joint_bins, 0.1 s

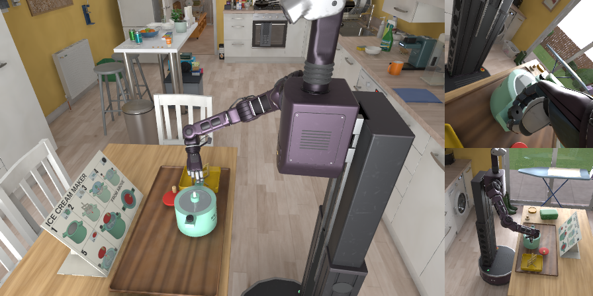R joints 39 44 -57 61 100 -77 -108, 430 -251 154, 0 0 -100, -32 95 -1, 23, tips 13 21 105, 20 57 105, 6 56 106, -8 34 55, -18 32 50. Torso joints 853. Base. Camera 164 676 956, 14 -82 -56, -99 -16 -2

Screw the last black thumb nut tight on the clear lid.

130 129 123 128 132 131 128 24 128 128 128 128 130 128 128 130 128 128 128 128 128 128 128 129 128 128 128
